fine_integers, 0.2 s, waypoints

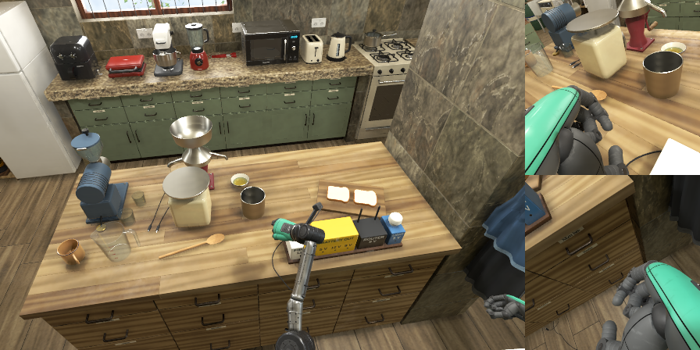R 417 -153 126, -5 78 -62, 82 -32 -47, 10, tips 17 29 106, 17 65 108, 7 44 74, -10 40 66, -21 39 59. L 587 537 222, 41 -3 -91, -31 -94 -10, 10, tips 17 -29 106, 17 -65 108, 6 -44 74, -10 -40 66, -21 -39 59. Base. Camera -145 515 1170, 73 11 -67, 13 -99 -1
41726,-15284,12631,-20095,-10822,-4654,1043,1744,2889,10620,1746,6498,10802,657,4365,7377,-970,4014,6599,-2148,3908,5940,58717,53723,22188,-29935,5121,-6466,1028,1750,-2901,10650,1742,-6497,10813,637,-4360,7407,-956,-3975,6557,-2107,-3885,5928,0,0,0

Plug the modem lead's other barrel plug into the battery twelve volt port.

42036,-15328,12452,-20089,-10800,-4590,1047,1710,2865,10660,1739,6502,10805,654,4379,7297,-975,4027,6595,-2119,3914,5859,59120,53662,21961,-29973,5134,-6392,1106,1747,-2841,10624,1734,-6467,10808,632,-4373,7389,-962,-3982,6557,-2176,-3973,5839,4942,805,-1284
